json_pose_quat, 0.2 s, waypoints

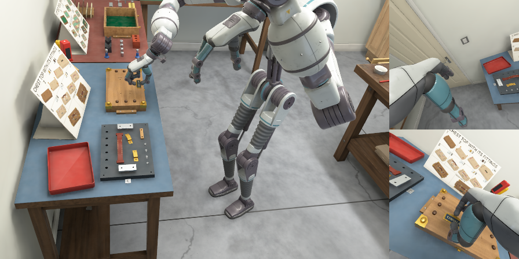R 568 -305 903, 1 0 -100, 94 -33 1, 11, tips 24 35 134, 26 77 136, 9 55 79. L 646 427 1415, 0 0 -100, -100 0 0, 119, tips 21 14 152, 30 -130 154, 6 -130 154. Base. Camera 1180 1109 1906, -45 -63 -64, -86 51 10
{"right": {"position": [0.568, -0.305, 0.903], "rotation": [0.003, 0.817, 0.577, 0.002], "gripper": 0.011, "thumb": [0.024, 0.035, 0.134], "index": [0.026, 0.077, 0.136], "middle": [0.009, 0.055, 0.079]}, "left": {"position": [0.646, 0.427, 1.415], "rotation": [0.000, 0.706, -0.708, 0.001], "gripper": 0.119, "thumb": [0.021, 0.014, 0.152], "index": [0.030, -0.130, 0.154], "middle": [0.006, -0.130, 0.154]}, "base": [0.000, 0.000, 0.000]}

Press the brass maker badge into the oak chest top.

{"right": {"position": [0.536, -0.379, 0.873], "rotation": [-0.003, 0.817, 0.577, 0.001], "gripper": 0.000, "thumb": [0.025, 0.041, 0.131], "index": [0.028, 0.070, 0.132]}, "left": {"position": [0.646, 0.428, 1.415], "rotation": [0.001, 0.707, -0.708, -0.001]}, "base": [-0.001, 0.000, 0.000]}
